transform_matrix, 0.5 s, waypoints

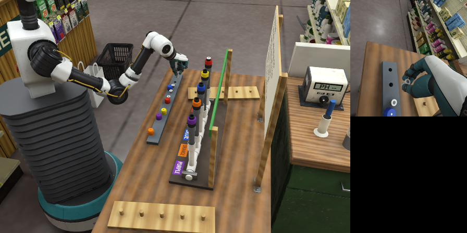R 606 -220 83, 0 0 -100, 95 32 0, 5, tips 14 38 125, 24 58 126, 6 57 125, -10 41 61, -21 41 55. Base. Camera 31 -1376 906, 33 68 -65, 89 -46 -3
matrix: -0.322 0.947 0.003 0.606 0.947 0.322 0.001 -0.220 0.000 0.003 -1.000 0.083; gripper: 0.005; thumb: 0.014 0.038 0.125; index: 0.024 0.058 0.126; middle: 0.006 0.057 0.125; ring: -0.010 0.041 0.061; little: -0.021 0.041 0.055
base: 0.000 0.000 0.000

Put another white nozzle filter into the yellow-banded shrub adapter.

matrix: -0.248 0.968 0.031 0.630 0.969 0.248 0.011 -0.338 0.003 0.033 -0.999 0.236; gripper: 0.000; thumb: 0.016 0.045 0.123; index: 0.023 0.054 0.125; middle: 0.006 0.054 0.125
